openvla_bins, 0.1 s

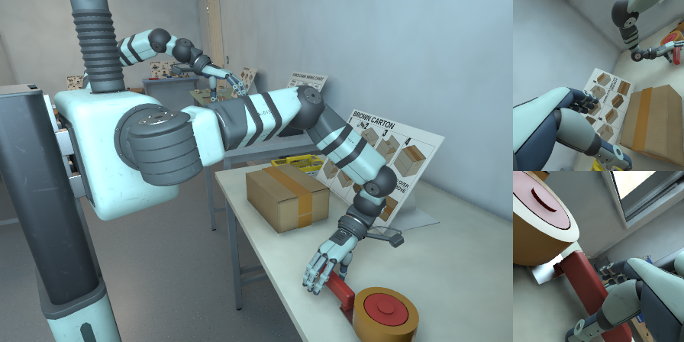R 155 242 655, -21 96 21, -75 -2 -67, 81, tips 11 -13 102, 18 89 104, 4 89 105, -11 90 102. L -87 -220 937, 29 91 29, -91 17 39, 81, tips 13 10 103, 18 -89 104, 3 -90 105, -11 -91 102. Base. Camera 1282, -5 -92 -38

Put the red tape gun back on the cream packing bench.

128 122 126 128 128 128 255 128 128 128 128 128 128 128 128 128 128 128 128 129 128 128 128 128 128 255 128 128 128 128 128 128 128 128 128 128 128 128 128 128 128
